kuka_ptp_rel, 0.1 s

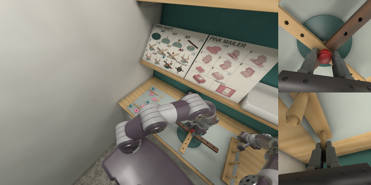R joints 16 58 18 60 12 18 -17, 648 -347 79, 43 -6 -90, 16 99 1, 13. L joints -33 43 27 70 0 40 -23, 456 -70 92, 0 0 -100, 84 54 1, 41. Torso joints 800. Base. Camera 0 52 813, 47 46 -75, 70 -72 0

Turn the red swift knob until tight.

R: GRIP(0.0)
L: PTP_REL {A1 0.05, A2 0.18, A3 -0.19, A4 -0.26, A5 -0.01, A6 0.34, A7 11.43}
